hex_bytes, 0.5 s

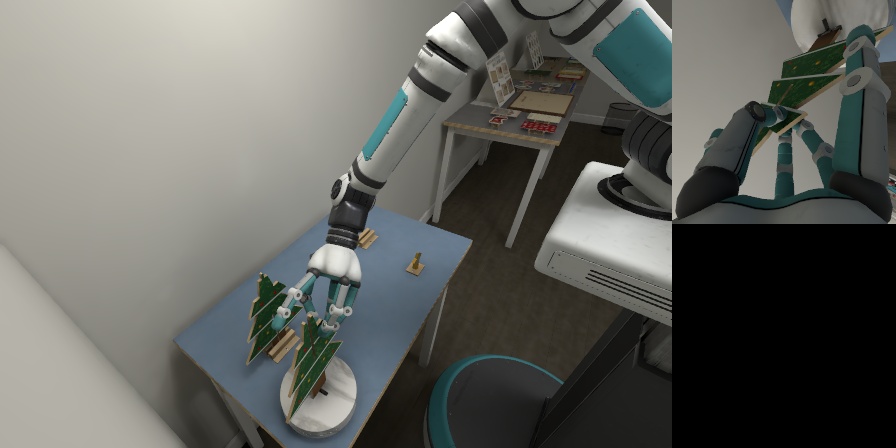R -52 489 337, -28 65 -71, 88 -12 -46, 2, tips 0 -7 145, 96 -31 142, 7 8 148, -3 8 146, -89 -29 145. Camera 702, -3 61 79, 100 5 0

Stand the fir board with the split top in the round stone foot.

82E7EC8248367ED816D1E8007F180F8008008007CB7A477F7E780A832800800800
